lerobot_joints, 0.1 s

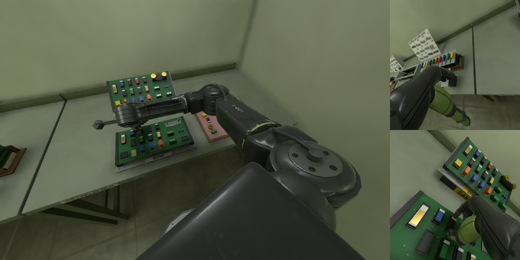R joints 75 21 -87 91 37 -87 88, 564 -68 35, 3 -2 -100, 96 -29 3, 16, tips 15 25 124, 15 68 125, 7 45 63, -10 43 56, -22 42 51. L joints 67 73 -33 116 71 -99 43, 437 380 263, -1 -1 -100, -98 -20 1, 96, tips 15 12 123, 21 -106 124, 4 -106 125, -13 -107 122, -28 -104 102. Torso joints 371. Base. Head -36 51. Camera 82 -43 522, 51 -38 -77, -59 -80 0
{"right_j1.pos": 75.5, "right_j2.pos": 21.5, "right_j3.pos": -86.9, "right_j4.pos": 91.2, "right_j5.pos": 37.5, "right_j6.pos": -86.8, "right_j7.pos": 88.1, "right_grip.pos": 17, "right_thumb_x.pos": 14.8, "right_thumb_y.pos": 25.2, "right_thumb_z.pos": 123.9, "right_index_x.pos": 14.7, "right_index_y.pos": 67.6, "right_index_z.pos": 125.2, "right_middle_x.pos": 6.7, "right_middle_y.pos": 44.8, "right_middle_z.pos": 63.0, "right_ring_x.pos": -10.5, "right_ring_y.pos": 42.9, "right_ring_z.pos": 55.8, "right_little_x.pos": -21.8, "right_little_y.pos": 41.6, "right_little_z.pos": 51.0, "left_j1.pos": 66.7, "left_j2.pos": 73.2, "left_j3.pos": -32.8, "left_j4.pos": 115.6, "left_j5.pos": 70.9, "left_j6.pos": -98.9, "left_j7.pos": 42.5, "left_grip.pos": 100, "left_thumb_x.pos": 15.0, "left_thumb_y.pos": 12.0, "left_thumb_z.pos": 123.1, "left_index_x.pos": 21.1, "left_index_y.pos": -105.6, "left_index_z.pos": 124.2, "left_middle_x.pos": 4.0, "left_middle_y.pos": -106.2, "left_middle_z.pos": 125.3, "left_ring_x.pos": -12.5, "left_ring_y.pos": -106.9, "left_ring_z.pos": 121.5, "left_little_x.pos": -28.1, "left_little_y.pos": -104.4, "left_little_z.pos": 102.2, "t1.pos": 370.7, "forward.pos": 0.0, "left.pos": 0.0, "turn_left.pos": 0.0, "pan.pos": -36.5, "tilt.pos": 50.7}

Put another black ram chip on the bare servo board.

{"right_j1.pos": 75.8, "right_j2.pos": 21.6, "right_j3.pos": -86.5, "right_j4.pos": 91.4, "right_j5.pos": 38.1, "right_j6.pos": -87.3, "right_j7.pos": 87.6, "right_grip.pos": 1, "right_thumb_x.pos": 15.2, "right_thumb_y.pos": 33.5, "right_thumb_z.pos": 122.6, "right_index_x.pos": 16.1, "right_index_y.pos": 59.0, "right_index_z.pos": 123.5, "right_middle_x.pos": 6.8, "right_middle_y.pos": 44.8, "right_middle_z.pos": 63.0, "right_ring_x.pos": -10.7, "right_ring_y.pos": 43.2, "right_ring_z.pos": 55.5, "right_little_x.pos": -21.0, "right_little_y.pos": 40.7, "right_little_z.pos": 51.6, "left_j1.pos": 66.8, "left_j2.pos": 73.2, "left_j3.pos": -32.7, "left_j4.pos": 115.6, "left_j5.pos": 70.9, "left_j6.pos": -99.0, "left_j7.pos": 42.5, "left_grip.pos": 100, "left_thumb_x.pos": 15.0, "left_thumb_y.pos": 12.0, "left_thumb_z.pos": 123.1, "left_index_x.pos": 21.1, "left_index_y.pos": -105.6, "left_index_z.pos": 124.2, "left_middle_x.pos": 4.0, "left_middle_y.pos": -106.2, "left_middle_z.pos": 125.3, "left_ring_x.pos": -12.6, "left_ring_y.pos": -106.9, "left_ring_z.pos": 121.5, "left_little_x.pos": -28.2, "left_little_y.pos": -104.4, "left_little_z.pos": 102.2, "t1.pos": 370.5, "forward.pos": -0.2, "left.pos": -0.1, "turn_left.pos": 0.0, "pan.pos": -36.5, "tilt.pos": 50.7}
